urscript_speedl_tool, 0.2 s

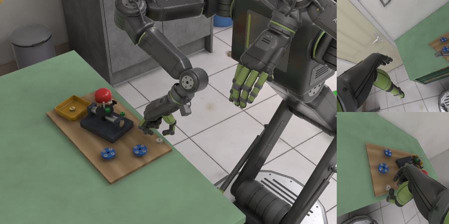R -63 988 1097, -1 100 0, -100 -1 7, 13, tips 17 27 106, 17 67 108, 6 43 74, -10 40 66, -21 39 59. L 168 663 890, 0 100 0, 76 0 65, 96, tips 15 12 123, 21 -106 124, 4 -106 125, -13 -107 122, -28 -104 102. Base. Camera 1847, -2 63 77, 100 3 0

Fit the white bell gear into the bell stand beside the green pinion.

speedl(in_tool([0.000, 0.002, 0.011, 0.02, -0.03, 0.00]), a=5) # right
rq_move(219) # right
set_thumb([0.000, 0.000, 0.000]) # right
set_index([0.000, 0.000, 0.000]) # right
set_middle([0.000, 0.000, 0.000]) # right
set_ring([0.000, 0.000, 0.000]) # right
set_little([0.000, 0.000, 0.000]) # right
speedl(in_tool([0.002, 0.001, -0.001, 0.00, 0.00, 0.00]), a=5) # left
rq_move(0) # left
set_thumb([0.000, 0.000, 0.000]) # left
set_index([0.000, 0.000, 0.000]) # left
set_middle([0.000, 0.000, 0.000]) # left
set_ring([0.000, 0.000, 0.000]) # left
set_little([0.000, 0.000, 0.000]) # left
set_base([0.000, 0.000, 0.00])
